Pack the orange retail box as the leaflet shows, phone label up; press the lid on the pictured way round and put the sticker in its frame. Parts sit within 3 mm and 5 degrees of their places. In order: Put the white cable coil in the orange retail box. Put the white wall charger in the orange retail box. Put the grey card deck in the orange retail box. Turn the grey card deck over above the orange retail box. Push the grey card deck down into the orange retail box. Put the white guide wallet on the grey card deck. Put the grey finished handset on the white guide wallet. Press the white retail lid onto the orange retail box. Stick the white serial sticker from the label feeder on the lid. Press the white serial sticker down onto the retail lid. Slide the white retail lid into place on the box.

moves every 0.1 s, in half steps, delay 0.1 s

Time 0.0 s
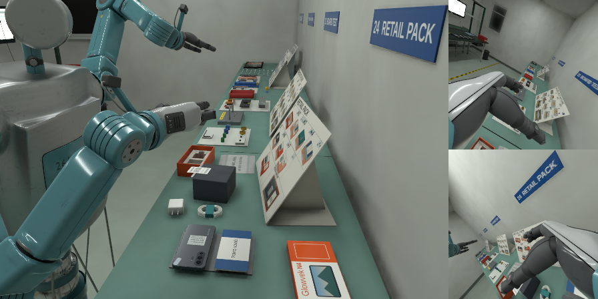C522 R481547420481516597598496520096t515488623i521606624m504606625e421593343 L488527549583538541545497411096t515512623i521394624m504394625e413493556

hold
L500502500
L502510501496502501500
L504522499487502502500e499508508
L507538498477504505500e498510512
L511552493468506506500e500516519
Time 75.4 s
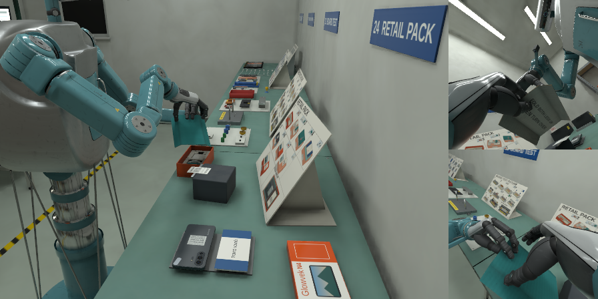C522 R471589554499591542597491523083t515498625i521595625m504596625e446574459 L470592560504521402493598520000t518457624i523446626m503447625e404590598

Rt500491498
Ri500505499
hold
Lt502476489
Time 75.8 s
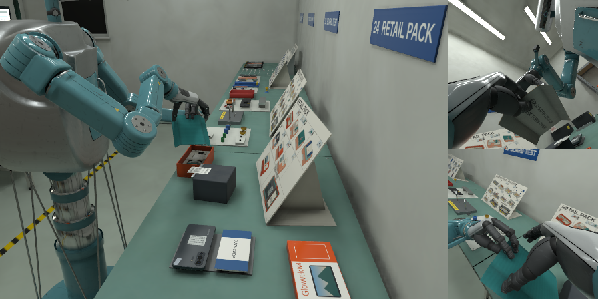C522 R471589554499591542597491523096t515488623i521607624m504606625e446574459 L470592560504521402493598520000t518457624i523446626m503447625e404590598

hold
hold
hold
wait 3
R500502506496498507500 Lt501476489
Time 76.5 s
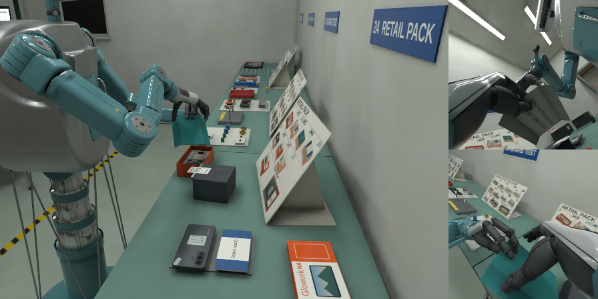C522 R471589554499591542597491523096t515488623i521606624m504606625e446574459 L470592560504521402493598520000t518457624i523446626m503447625e404590598

R500504513489496519500
R498506517484494525500
R498508517484492525500
R498512514489494519500
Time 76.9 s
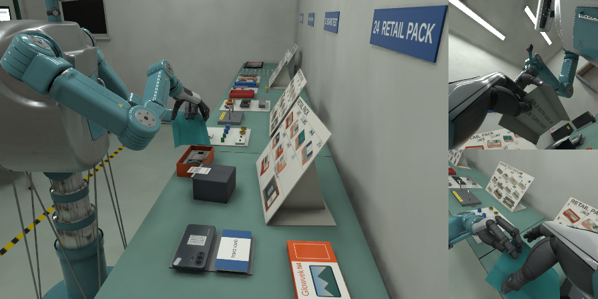C522 R470590556485593534596506526096t515488623i521606624m504606625e448571464 L470592560504521402493598520000t517457624i523447626m503447625e404590598

R497518510
R493522508
R493526508
R495522506 Lt500476489m501505497
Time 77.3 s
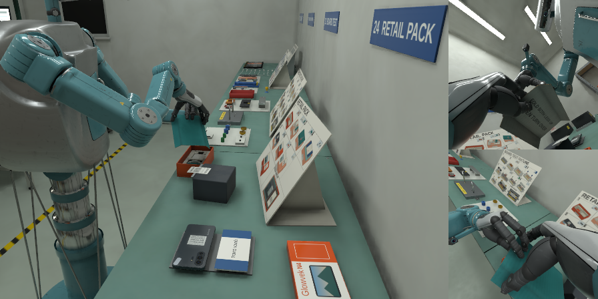C522 R469593558479593530595513528096t515487623i521607624m504607625e448570468 L470593560503521402493598520000t518458624i523446626m503448624e404590598

R496514505m500499501
Ri501499501
hold
Rt501502501i501498501
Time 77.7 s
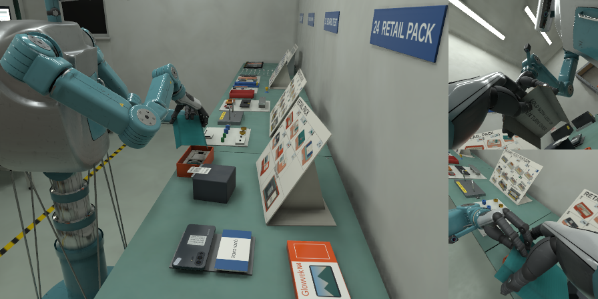C522 R469596559479593530595513528096t515486622i521607624m504607625e447571468 L470593560504521402493598520000t518458624i523447626m504448624e404590598

Rm500498500
Rt503513503i500496501m500490500
Rt503516502i500497501m500485501
Lt499476489i496517492
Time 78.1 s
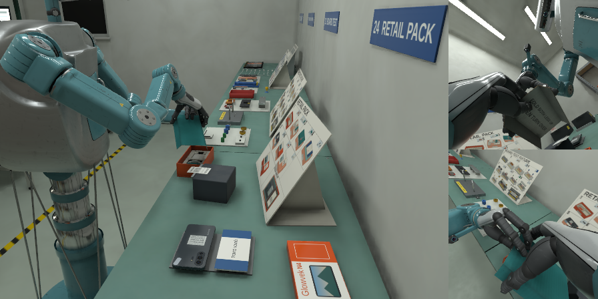C522 R469596559479593530595513528096t516491624i522605624m504604625e447571468 L470592560504521402493598520000t518458624i523446626m504448624e404590598

Rt501508500i500497501
Rt500505500i500495501
Rt499503500m500496500 Li501519491
hold
